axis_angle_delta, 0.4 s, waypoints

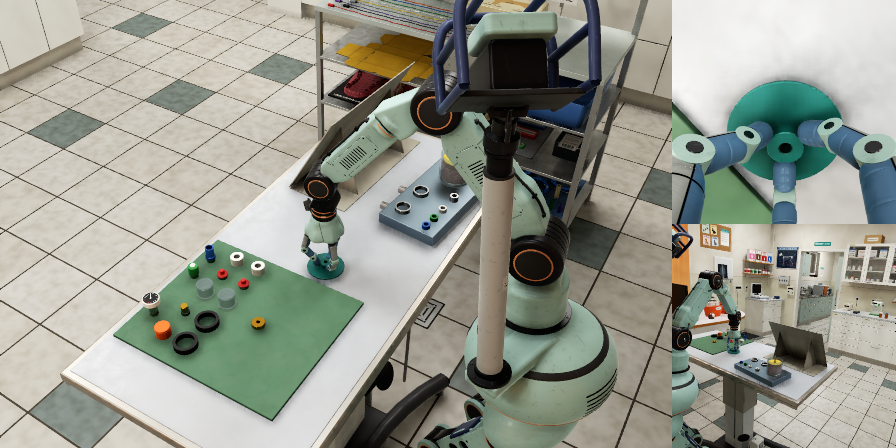R 413 217 25, 0 -1 -100, -69 -72 0, 24, tips 0 -18 147, 18 10 147, -18 11 147. Base. Camera -574 1036 1225, 58 -50 -64, -66 -75 0

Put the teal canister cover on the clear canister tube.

position: 0.0 -0.1 1.6; gripper: 0.7; thumb: 0.0 1.2 -0.5; index: -1.1 -0.7 -0.6; middle: 1.4 -0.9 -0.6
base: 0.0 0.0 0.0
